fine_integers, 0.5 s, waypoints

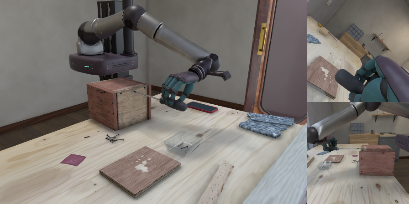R 189 616 155, 53 -15 -83, 83 -6 55, 23, tips 15 27 124, 21 64 125, 4 65 125, -12 62 121, -28 61 109. Camera 825 1052 422, -73 -60 -32, -64 77 0
18908,61598,15470,19432,17499,4287,2292,1489,2658,12414,2091,6412,12530,435,6488,12467,-1200,6206,12133,-2769,6101,10902

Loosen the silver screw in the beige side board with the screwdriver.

19234,61506,15522,21884,20032,687,809,1726,6278,10907,1998,4278,11663,473,5511,12085,-1134,5697,12009,-2754,6176,10905
